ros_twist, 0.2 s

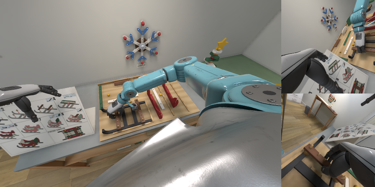R 401 -67 68, -1 1 -100, 28 96 1, 21, tips 15 29 123, 24 66 125, 6 65 125. L 479 157 295, 0 -1 -100, -70 71 0, 96, tips 15 12 123, 21 -106 124, 4 -106 125. Base. Head -35 52. Camera 103 -43 624, 51 -35 -79, -57 -82 0

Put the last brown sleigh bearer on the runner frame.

right_twist: {linear: {x: 0.002, y: -0.004, z: 0.007}, angular: {x: 0.00, y: 0.00, z: 0.00}}
right_gripper: {position: 0.024}
right_thumb: {thumb_x: 0.000, thumb_y: -0.011, thumb_z: 0.002}
right_index: {index_x: -0.002, index_y: 0.011, index_z: 0.000}
right_middle: {middle_x: 0.000, middle_y: 0.008, middle_z: 0.001}
left_twist: {linear: {x: 0.000, y: 0.000, z: 0.000}, angular: {x: 0.00, y: 0.00, z: 0.00}}
left_gripper: {position: 0.096}
left_thumb: {thumb_x: 0.000, thumb_y: 0.000, thumb_z: 0.000}
left_index: {index_x: 0.000, index_y: 0.000, index_z: 0.000}
left_middle: {middle_x: 0.000, middle_y: 0.000, middle_z: 0.000}
cmd_vel: {linear: {x: 0.000, y: 0.000}, angular: {z: 0.00}}
head: {pan: 0.00, tilt: 0.00}
